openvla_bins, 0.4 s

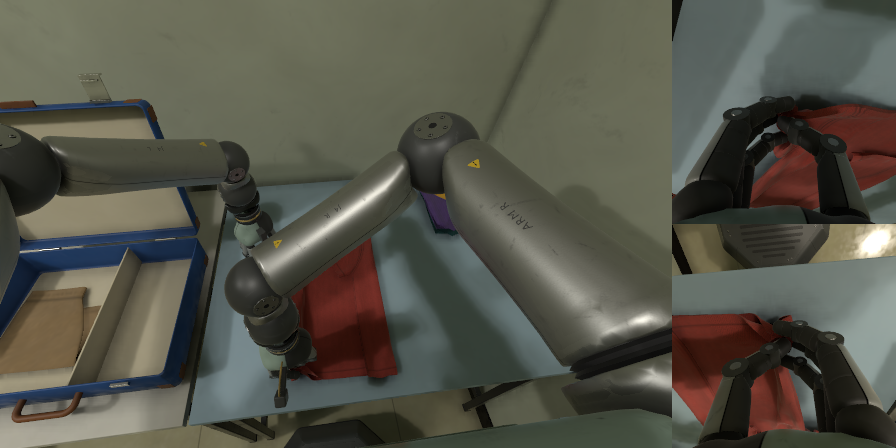R -86 287 591, 3 65 76, -99 11 -5, 0, tips 0 -1 141, 23 -3 142, 0 14 148, -23 -2 143. L -192 78 767, 5 66 75, 75 -52 40, 0, tips 0 2 141, 23 2 142, 0 -14 148, -23 2 143. Base. Head -7 49. Camera 1428, 0 -66 -75

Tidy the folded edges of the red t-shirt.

125 127 127 129 131 125 0 128 129 127 128 128 128 128 126 128 128 127 128 124 127 128 130 134 125 0 128 128 128 128 128 128 128 128 128 128 128 128 128 128 128 128 128
